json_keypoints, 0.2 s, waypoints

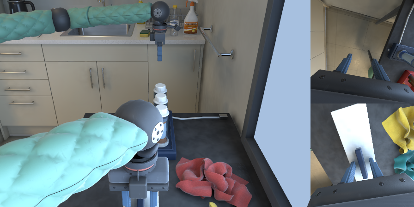R 748 -300 958, 0 0 -100, 100 -10 0, 41. L 880 543 1001, 0 0 -100, -9 -100 0, 60. Camera 743 -679 1416, 8 87 -48, 100 -9 0
{"right": {"points": [748.8, -300.1, 1077.6, 718.1, -296.7, 957.8, 778.5, -302.7, 957.5]}, "left": {"points": [879.6, 543.1, 1121.1, 875.9, 503.2, 1001.2, 883.3, 582.4, 1001.0]}}

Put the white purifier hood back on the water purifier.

{"right": {"points": [749.0, -300.0, 1077.4, 738.1, -298.7, 957.4, 758.7, -300.7, 957.3]}, "left": {"points": [879.6, 542.7, 1121.1, 876.0, 502.8, 1001.2, 883.4, 582.0, 1001.0]}}
